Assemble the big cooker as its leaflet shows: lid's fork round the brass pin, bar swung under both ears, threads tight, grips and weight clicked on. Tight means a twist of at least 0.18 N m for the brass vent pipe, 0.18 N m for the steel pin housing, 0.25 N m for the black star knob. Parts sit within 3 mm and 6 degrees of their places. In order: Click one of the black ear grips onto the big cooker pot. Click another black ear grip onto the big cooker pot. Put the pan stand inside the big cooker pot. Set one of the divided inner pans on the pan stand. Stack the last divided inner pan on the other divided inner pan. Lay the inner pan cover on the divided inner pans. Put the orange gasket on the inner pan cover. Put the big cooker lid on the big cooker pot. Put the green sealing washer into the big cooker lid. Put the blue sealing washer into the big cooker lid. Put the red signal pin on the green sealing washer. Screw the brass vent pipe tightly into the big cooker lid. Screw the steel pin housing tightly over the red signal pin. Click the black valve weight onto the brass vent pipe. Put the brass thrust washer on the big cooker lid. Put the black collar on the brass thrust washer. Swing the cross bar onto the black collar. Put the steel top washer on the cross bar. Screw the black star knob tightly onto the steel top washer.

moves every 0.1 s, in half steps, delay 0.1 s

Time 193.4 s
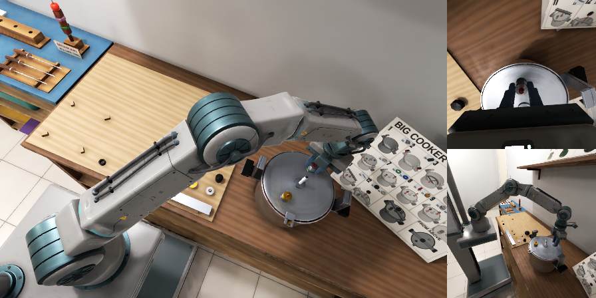C562 R590670324500600501558501418026e509585302

R503502500499614501500
R503502500499614501500e493516531
R503502500499614499500
R503502500499614499500
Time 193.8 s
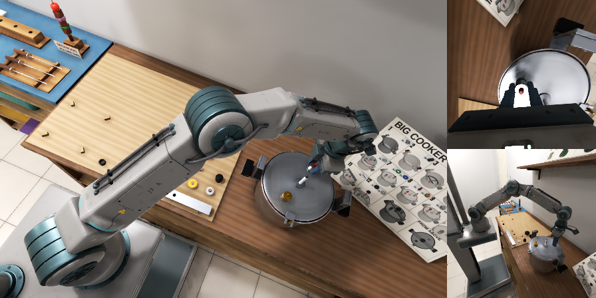C562 R590670324499600501479500402026e507587308

R503502500499616499500
R503502500499616499500
R503502500499614501500
R503502500499614501500
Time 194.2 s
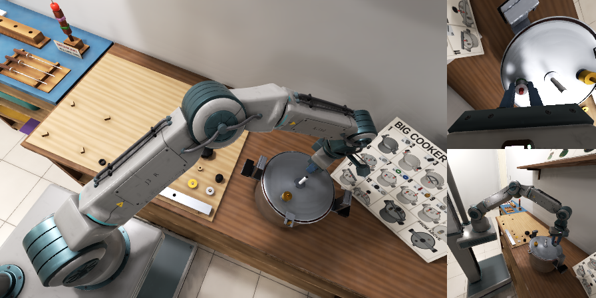C562 R590670324500600501413500450026e505589312

R501502499499614499500
R501502499499614499500
R501502499497614500500
R501502499499614501500
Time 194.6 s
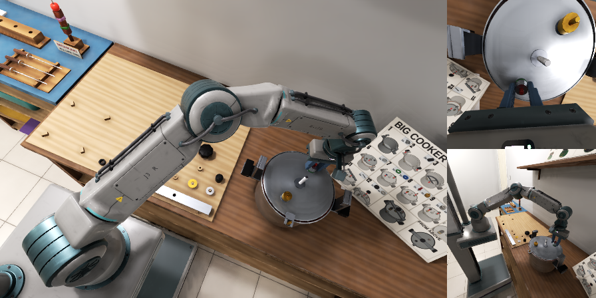C562 R590670324500600500405500530026e504592316

R501502499500614500500e496524522
R501502499500610500500
R501500499500582500500
R500500500500554500500
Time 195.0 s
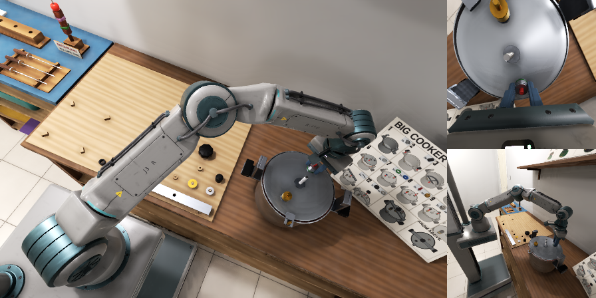C562 R590670324500600500455500589026e503596320

R500500500500538500500
R500500500499536501500
R501500499499536501500
R500502497500536500500e497538527
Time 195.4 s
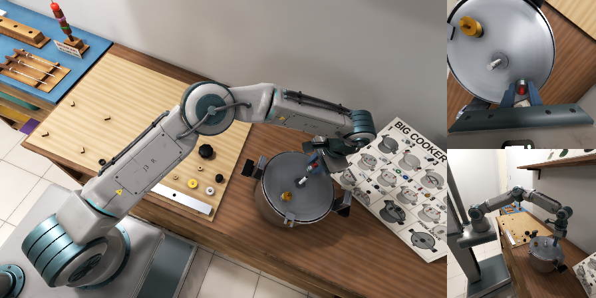C562 R590670324500600500483500598026e503597321

R501500499500526500500e491550535
R500500503500512500514
R500500503499502499513
hold
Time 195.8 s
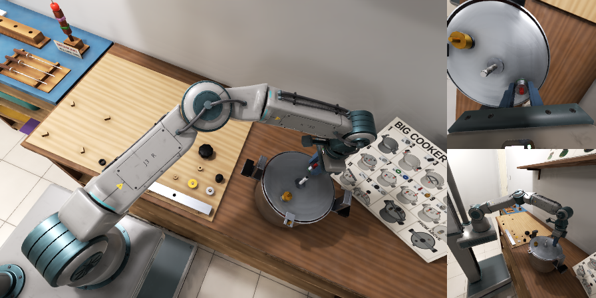C562 R590670324500600500498500600040e502604325

R500500500500470500500
R501498499500426500500e502492493
R500496497500396500500
R499498501500386500500
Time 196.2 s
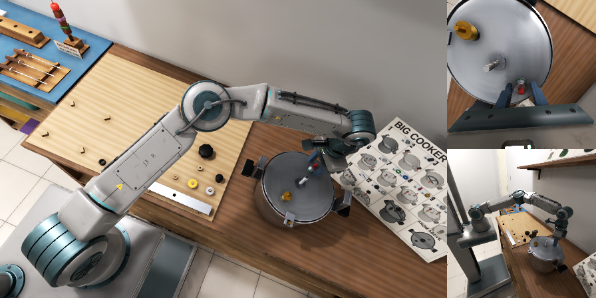C562 R590670324500600500464500593039e502602324

R500500500500386500500e502484490
R500500500500386500500
R500500500500386500500
R499500499500386500500
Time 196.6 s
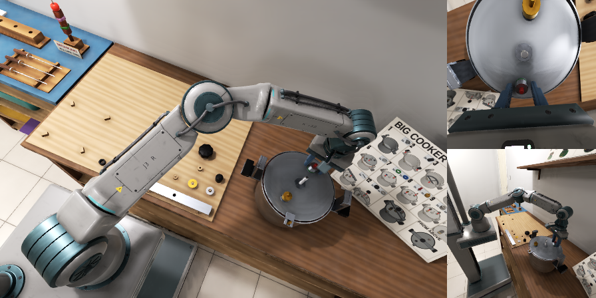C562 R590670325500600500407500537039e503598322

R499500499500386500500e502484487
R500500500500386500500
R500500500500386500500
R500500500501386501500
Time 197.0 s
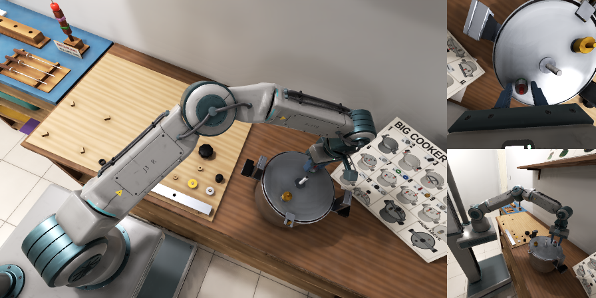C562 R590670324501600500410500456039e504594318

R500498500501386501500e507488483
R500500500500386500500
R499500501500386500500
R499500499500386500500
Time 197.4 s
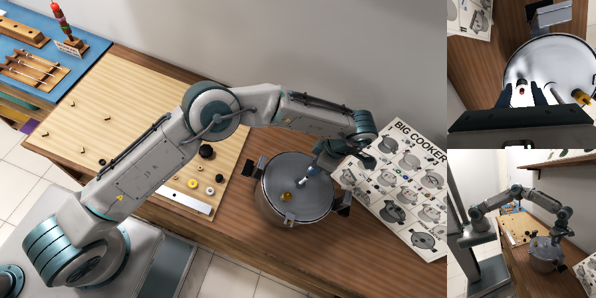C562 R590670325500600500472500404039e505591315

R500500497500386500500
R500500500500386500500e505488482
R499498501500386500500
R499500501500386500500
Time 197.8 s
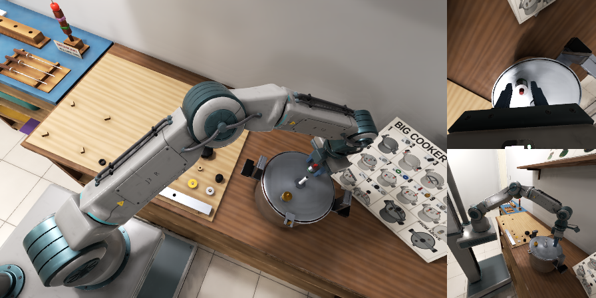C562 R590670324500600500552500414039e506589310

R500500500501386501500
R500500500501386501500e507492481
R500500500500386500500
R500500500500386500500
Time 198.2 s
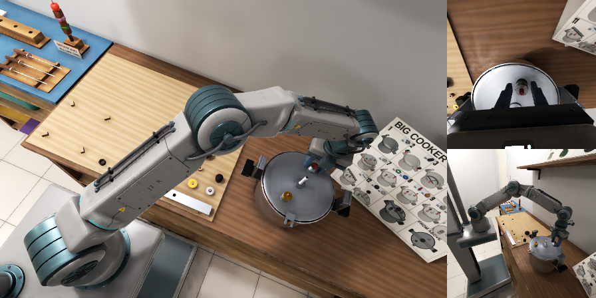C562 R590670324499600500598501480039e508586306

R500498500500386500500
R501500499501386499500
R499500501503386500500
R499500499500386500500
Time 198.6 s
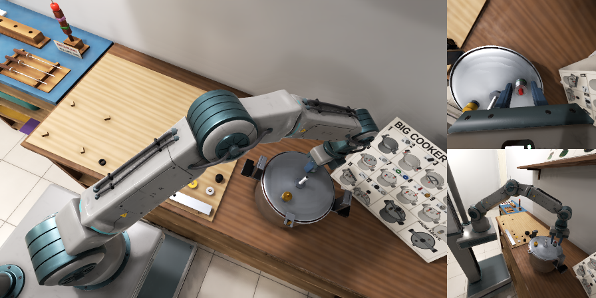C562 R590670324500600500581500559039e510584300

R500498500500386500500e505496482
R499500501500386500500
R499500501500402500500
R500500497500430500500
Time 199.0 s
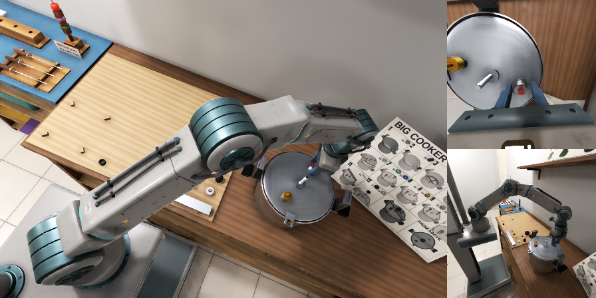C562 R590670325500600500512500599039e511584296

R500500500501448501500
R500502500501454501500e514500468
R500504500500456500500e526502439
R500500497500468500500e524504440
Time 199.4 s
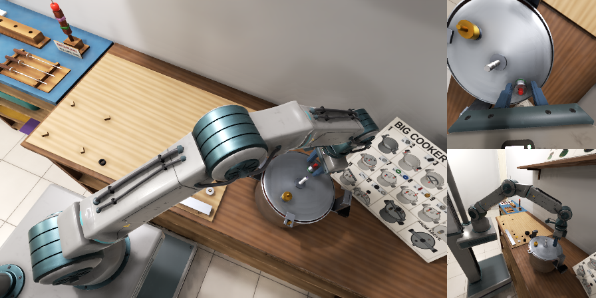C562 R590670324500600500472500596039e514584289

R500496500500484500461
hold
hold
hold
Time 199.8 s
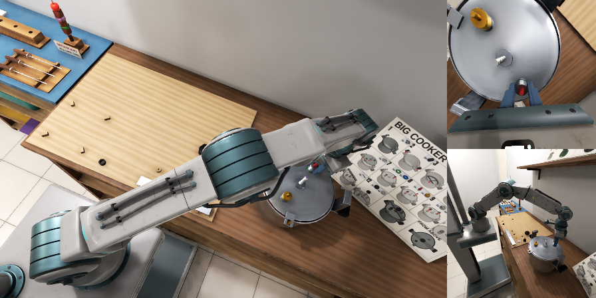C562 R590670324500600499462500592024e516584285

hold
hold
R501500501500546500500
R501502501500592500500
R501502501499612499500
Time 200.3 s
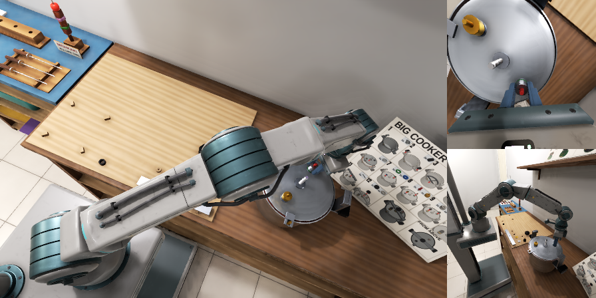C562 R590670324499600500493500600024e515584287

R501502501499612499500
R501502501499612499500
R501502501499612499500
R501502501499614499500
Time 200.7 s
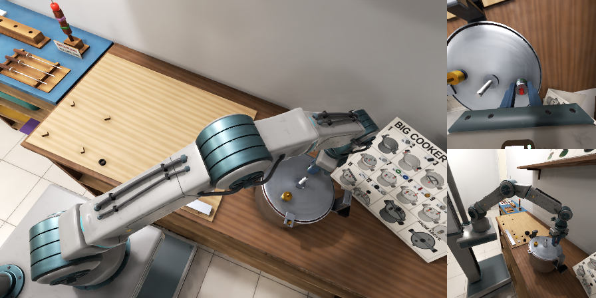C562 R590670324500600500567500574024e513584292

R501502501499614499500
R501502501500612500500
R501502501500612500500
R501502501500614500500
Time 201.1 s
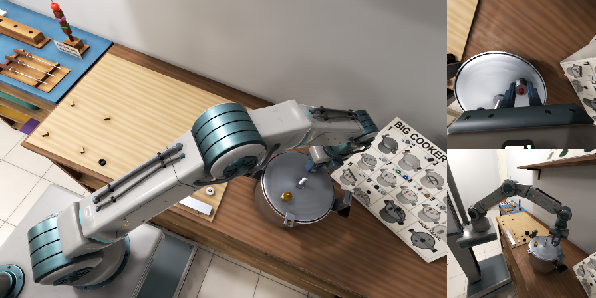C562 R590670324500600500600500503024e511584296

R501502501500614500500
R501502501500614500500
R501502501499612501500
R501502501499612501500
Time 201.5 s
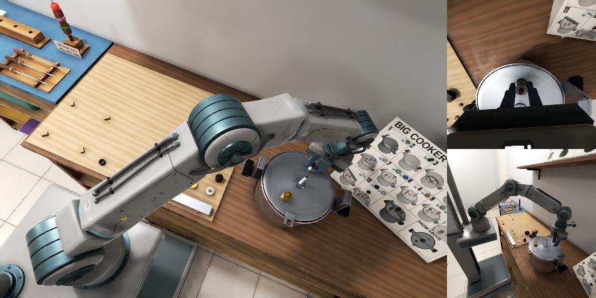C562 R590670324500600500571501429024e509585301

R501502501499614499500
R501502501499614499500
R501502501499612499500
R501502501500612500500
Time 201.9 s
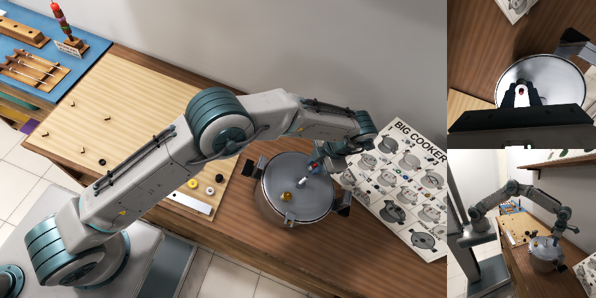C562 R590670324500600500497500400024e508586306

R501502501500614500500
R501502501500614500500e491516529
R501502501500612500500
R501502501499612501500
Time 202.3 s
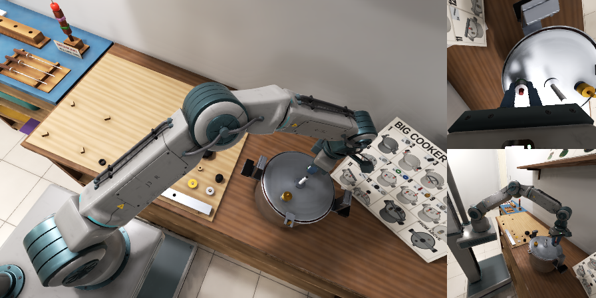C562 R590670324500600501426501433024e506589311

R501502501499612501500
R501502501500612500500
R501502501500614500500
R501500501499614501500
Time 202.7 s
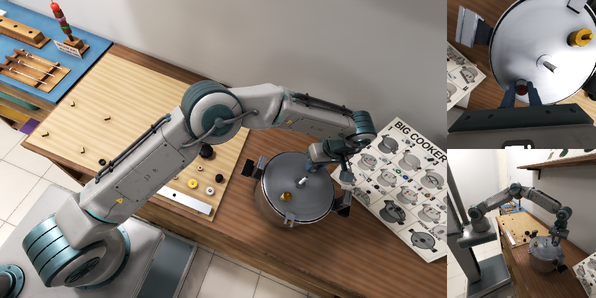C562 R590670324500600500400500508024e505591315

R501500501499612501500
R501500501500612500500
R501500501499612499500
R501500501500612500500e495522521
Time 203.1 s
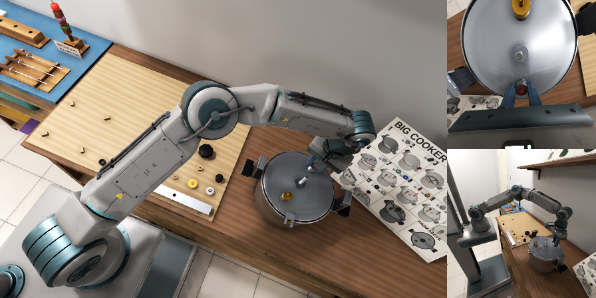C562 R590671324500600500437500578024e504595318

R501500501500606500500
R501500501500568500500
R501500501500528500500
hold
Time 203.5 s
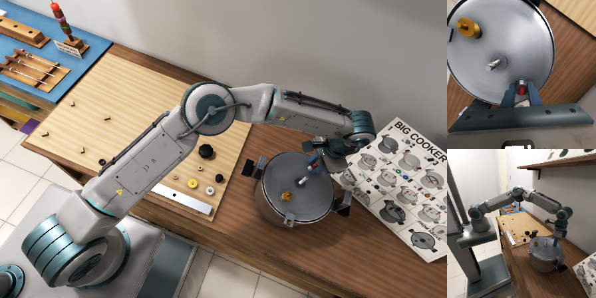C562 R590671324500600500480500598025e503597321

hold
R500500500500504500515
R500500500500504500514
hold
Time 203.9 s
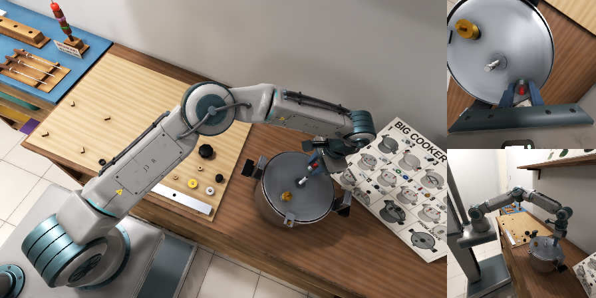C562 R590671324500600500482500598039e503597321

hold
hold
hold
R497476500
R494450500
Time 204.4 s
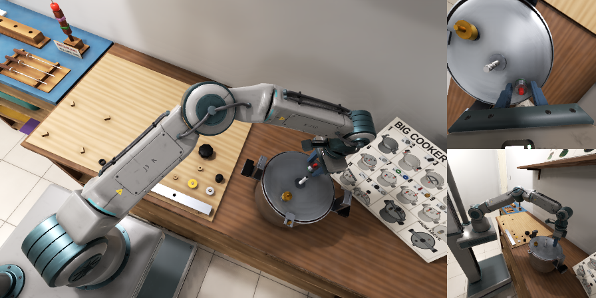C562 R590670324500600500482500598039e503597321

R483432502500490500500
R469436501500476500504
R459454502500452500500
R453474502500430500497
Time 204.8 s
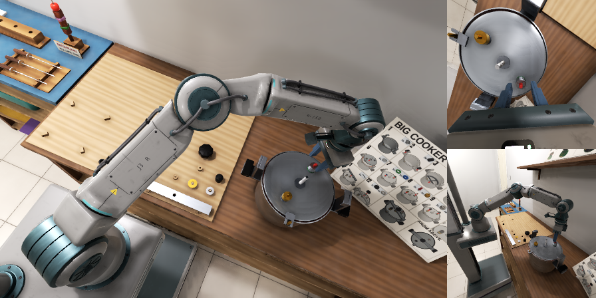C562 R586657325500600500471500596043e497587320

R447490504500420500500
R443498503500420500500e450454502
R438502502500420500500
R438504502499420501500
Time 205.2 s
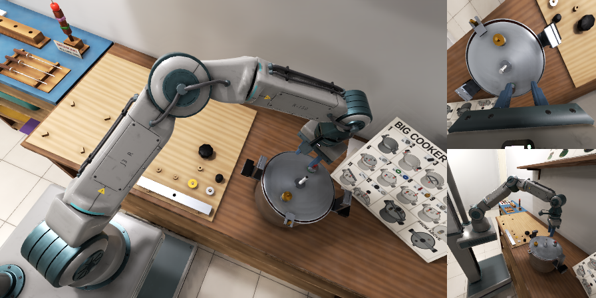C562 R574656325501600500424500565040e487577320

R436504504499418501500
R436504504500418500505
R436502504500420500500
R435502502500420500497
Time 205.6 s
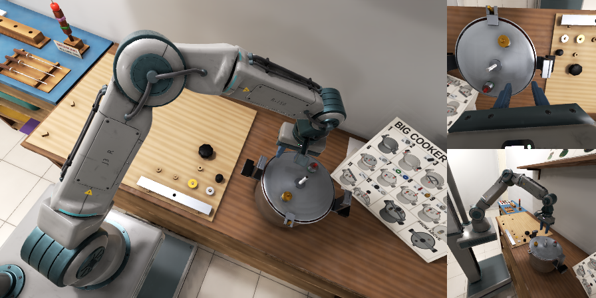C562 R561656326501600500401501511045e477567315

R438504502499420501500
R438504502500420503500
R438504502501420501500
R435504502500420500500
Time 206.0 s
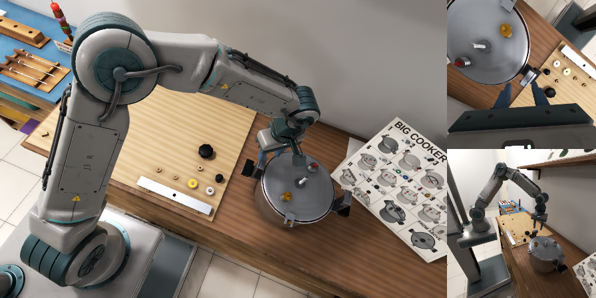C562 R548657326500600500411500454042e470558308

R435504502500420500500
R436504504499420501500
R439504504499420501500
R439506504500420500500
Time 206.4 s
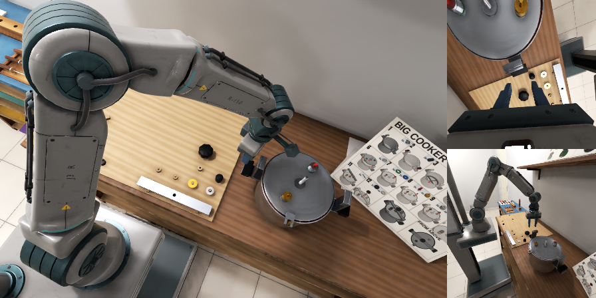C562 R534658327500600500451500413042e463552300

R443516503501420501500
R452528500501422501500
R460552501500442500500
R464574502500464500500
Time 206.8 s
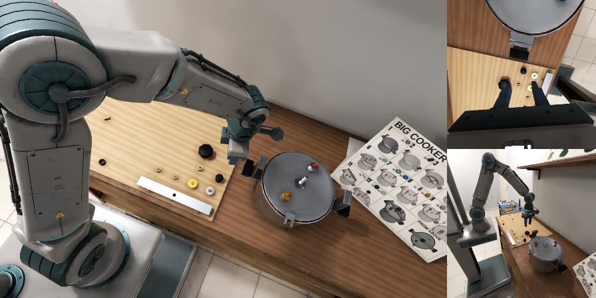C562 R523663327500600500506500400042e462550296

R476594503499484501500
R490604501
R499604499500500500500
R500592500
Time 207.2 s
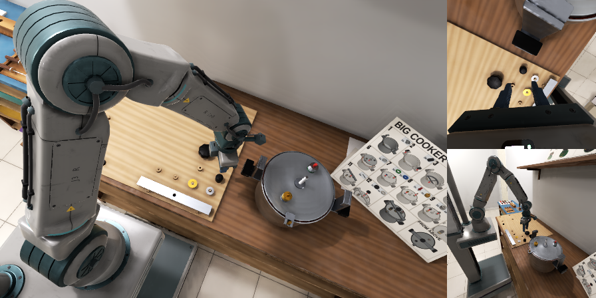C562 R519683328500600499517500401042e470557305

R499566499
R500542500
R500518500
hold
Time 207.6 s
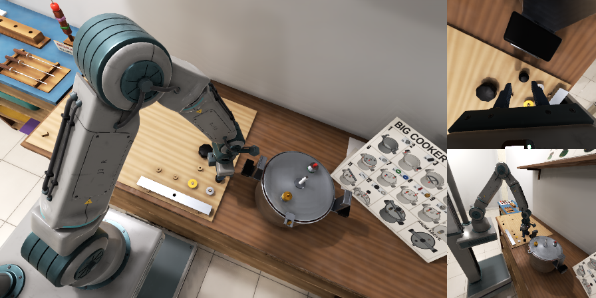C562 R519696327500600500517500401042e476562310

hold
R500500500
hold
hold
hold
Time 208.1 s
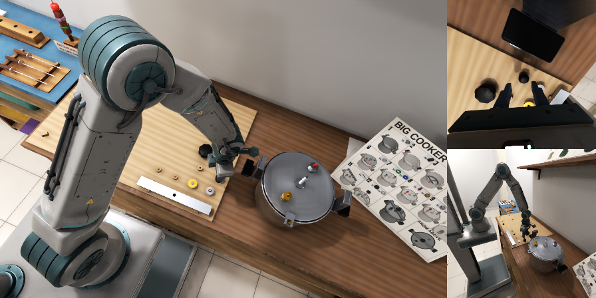C562 R519696327500600500517500401042e476562310

R503514495
R506530492
R506546492
R502550496
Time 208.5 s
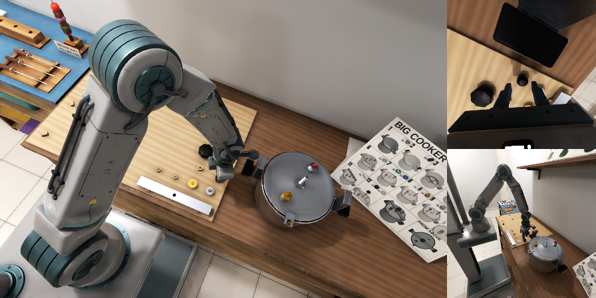C562 R520701326500600500517500401042e480565311

R500542497
R500526500
R500512500
hold
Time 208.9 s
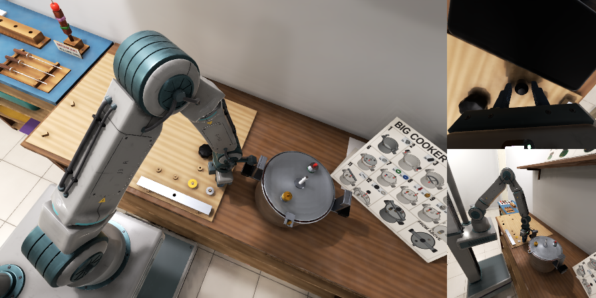C562 R520708326500600500517500401042e484569313

hold
R500500500500500500460
R500500500500500500460
R500500500500500500460
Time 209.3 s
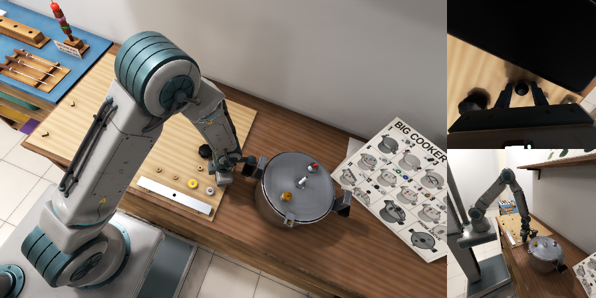C562 R520708326500600500517500401026e484569313

hold
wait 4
R500476500
R500452500
R500430500
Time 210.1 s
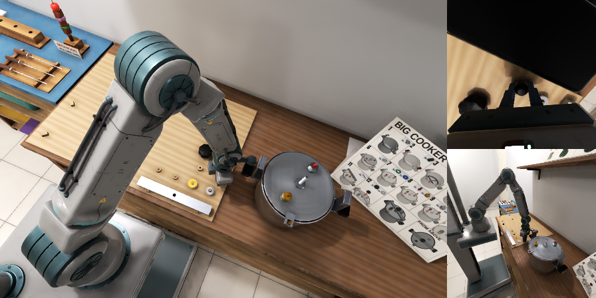C562 R520705326500600500517500401026e481566311

R500418500
R500412500
R500410500
R500412500
